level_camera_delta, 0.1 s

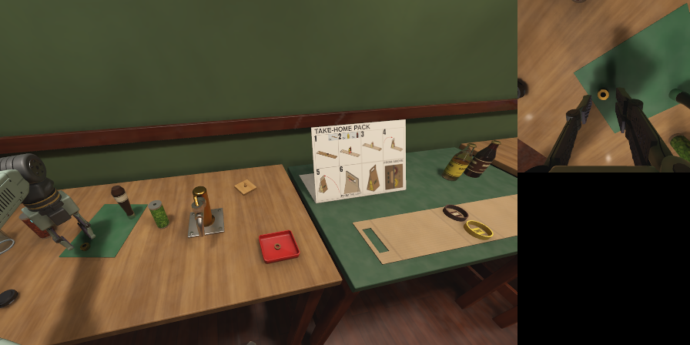R -538 507 358, 0 100 0, 51 0 86, 39. Base. Camera 1363, 0 60 80, 100 0 0

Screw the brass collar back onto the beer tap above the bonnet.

R500516500500496501500
